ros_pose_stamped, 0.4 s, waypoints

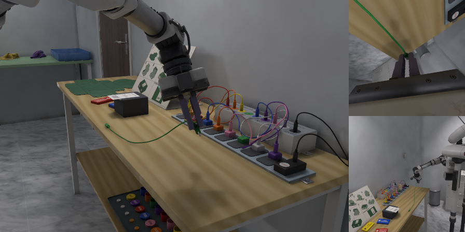R 724 -125 141, 19 -45 -87, 97 -3 23, 10. Base. Camera 536 -773 368, 20 93 -30, 98 -21 0
pose: {position: {x: 0.7240, y: -0.1249, z: 0.1413}, orientation: {x: 0.713, y: 0.653, z: -0.085, w: 0.240}}
gripper: {position: 0.0104}
base: {forward: 0.0000, left: 0.0000, turn_left: 0.000}

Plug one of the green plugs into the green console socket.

pose: {position: {x: 0.8033, y: -0.0417, z: 0.1822}, orientation: {x: 0.823, y: 0.540, z: 0.052, w: 0.169}}
gripper: {position: 0.0005}
base: {forward: 0.0002, left: 0.0000, turn_left: 0.000}
